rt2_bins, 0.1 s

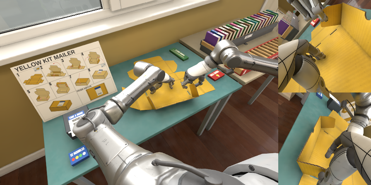R 550 -111 71, 9 0 -100, 16 99 2, 24, tips 15 23 122, 17 79 124, 7 47 80, -11 44 72. L 637 9 14, 15 -3 -99, -6 100 -4, 104, tips 8 12 132, 24 -107 136, 7 -114 135, -11 -113 131. Base. Camera 120 288 649, 64 -17 -75, -33 -94 -7

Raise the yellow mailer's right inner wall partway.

0 127 122 141 130 127 126 197 128 128 128 128 128 128 128 128 128 128 128 128 128 128 128 128 128 128 30 128 128 128 128 127 128 128 128 128 128 128 128 128 128 128
